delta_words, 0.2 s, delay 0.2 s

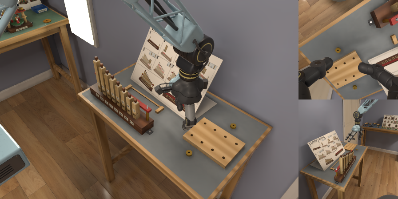R 112 613 577, -1 100 2, -18 -2 98, 52, tips 0 -45 172, 30 124 157, 0 30 160, -30 124 157. Camera 796, 0 68 73, 100 0 0

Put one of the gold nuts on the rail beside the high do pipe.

R right 16 down 64 near 15 ccw 14 close 16t500512489i500499501m500496499r500500500
